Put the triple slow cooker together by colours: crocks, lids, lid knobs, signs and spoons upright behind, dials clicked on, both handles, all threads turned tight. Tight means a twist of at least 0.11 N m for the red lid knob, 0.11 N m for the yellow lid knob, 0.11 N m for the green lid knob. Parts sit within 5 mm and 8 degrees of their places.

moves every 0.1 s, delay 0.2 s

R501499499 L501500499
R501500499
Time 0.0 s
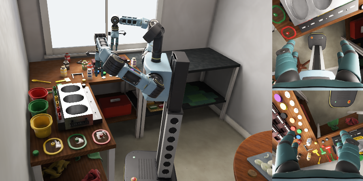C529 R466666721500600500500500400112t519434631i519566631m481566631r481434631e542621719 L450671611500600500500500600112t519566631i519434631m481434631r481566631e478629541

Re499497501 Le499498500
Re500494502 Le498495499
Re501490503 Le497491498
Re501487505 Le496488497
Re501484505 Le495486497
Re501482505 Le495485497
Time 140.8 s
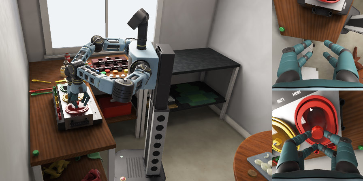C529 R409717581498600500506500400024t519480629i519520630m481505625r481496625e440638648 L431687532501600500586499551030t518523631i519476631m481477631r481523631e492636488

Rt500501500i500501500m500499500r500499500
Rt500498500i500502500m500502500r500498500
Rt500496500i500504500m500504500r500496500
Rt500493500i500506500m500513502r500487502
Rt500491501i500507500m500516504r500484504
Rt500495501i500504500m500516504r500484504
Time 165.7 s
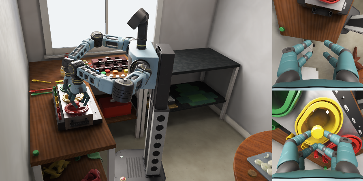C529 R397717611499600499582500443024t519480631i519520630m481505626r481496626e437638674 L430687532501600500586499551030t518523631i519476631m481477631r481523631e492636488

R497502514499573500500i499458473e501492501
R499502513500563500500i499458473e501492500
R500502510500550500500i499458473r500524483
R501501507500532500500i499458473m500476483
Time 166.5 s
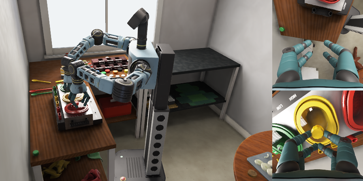C529 R395717616498600500490500401024t519480631i519520630m481505626r481496626e438634675 L431687532501600500586499551030t518523631i519476631m481477631r481523631e492636488

Ri499458473
Rt500515495i499476490m500487493r500513493
Rt500500499i500499500m500499500r500499500
Rt500498500i500502500m500502500r500498500
Rt500496500i500504500m500504500r500496500
Rt500492500i500508500m500514502r500487502
Rt500491500i500510500m500516503r500483503
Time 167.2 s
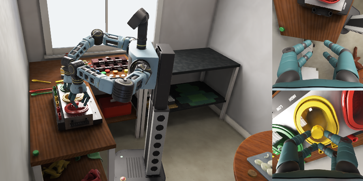C529 R395717616498600500489500401029t519477631i519523631m481508627r481493626e438634675 L430687532501600500586499551030t518523631i519476631m481477631r481523631e492636488

R502500501t500496501i500505501m500516504r500484504
Ri500501501m500511503r500488503
R501498500500494500500m500507502r500493502
R501495498500483500500t500501500m500504501
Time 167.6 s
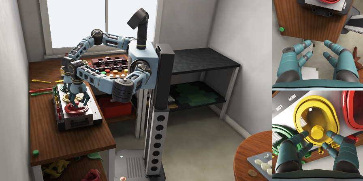C529 R395717616498600500489500401043t519471631i519530631m481524630r481476630e438634675 L430687532501600500586499551030t518523631i519476631m481477631r481523631e492636488

R501494495500465500500m500503500r500497500
R502496492500448501500m500502500
R504498490500434501500
R507499489500427501500
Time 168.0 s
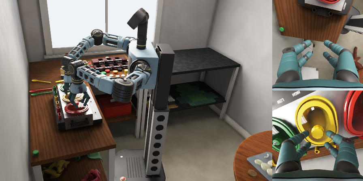C529 R395716615498600500512500401041t519472631i519529632m481528631r481472631e438634675 L430687532501600500586499551030t518523631i519476631m481477631r481523631e492636488

R509499490500425500500
R511499492500424500500
R512499495500424500500
R514500498500424500500
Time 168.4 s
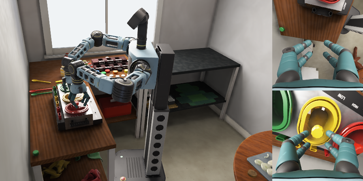C529 R398716611499600498585500448041t519472631i519529632m481528631r481471631e437637675 L430687532501600500586499551030t518523631i519476631m481477631r481523631e492636488

R514500500500424500500
R514500502500423500500
R513499505500423500500e501502507
R512499508500423500500e501502508
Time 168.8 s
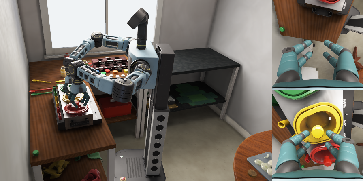C529 R401716611500600498598500519041t519472631i519529632m481528631r481471631e437639676 L430687532501600500586499551030t518523631i519476631m481477631r481523631e492636488

R511499510500424500500e502501510
R508500512500424500500e502504511
R506500514500424500500e502504511
R503500514500423499500e502503509
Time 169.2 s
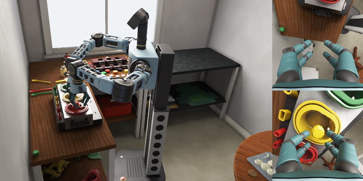C529 R405716613502600499550500587041t519472631i519529632m481528631r481471631e437639679 L430687532501600500586499551030t518523631i519476631m481477631r481523631e492636488

R501500514500423499500
R498499513500423500500
R495499512500424500500
R493499512500424500500
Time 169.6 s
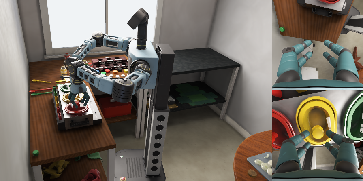C529 R405716617502600501468500595041t519472631i519529632m481528631r481471631e438640682 L430687532501600500586499551030t518523631i519476631m481477631r481523631e492636488

R492500509500430500500
R492500507500441500500
R494500504500458500500
R497500502500476500500
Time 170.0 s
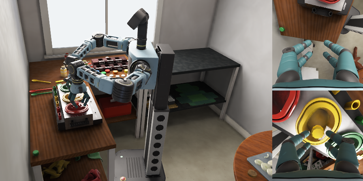C529 R403716620501600502409500541041t519472631i519529632m481528631r481471631e438642684 L430687532501600500586499551030t518523631i519476631m481477631r481523631e492636488

hold
R501499501
hold
hold
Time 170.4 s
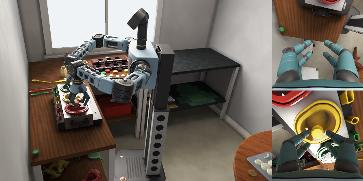C529 R401716621500600502401500514041t519472631i519529632m481528631r481471631e438643684 L430687532501600500586499551030t518523631i519476631m481477631r481523631e492636488

hold
hold
R501500502
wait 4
Rt500511499i500488499m500489500r500511500
Rt500511499
Rt500504499i500493498m500494499r500506499
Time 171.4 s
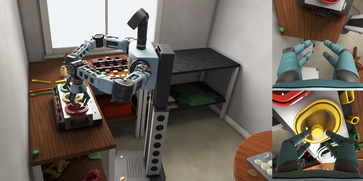C529 R401716621500600502401500514041t519472631i519529632m481528631r481471631e438643685 L430687532501600500586499551030t518523631i519476631m481477631r481523631e492636488

Rt500514494i500476490m500478490r500522491
Rt500527486i500460476m500463477r500536478
Rt500534481i500453466m500457468r500542469
R503500501500506500500i500453465m500471477r500530477
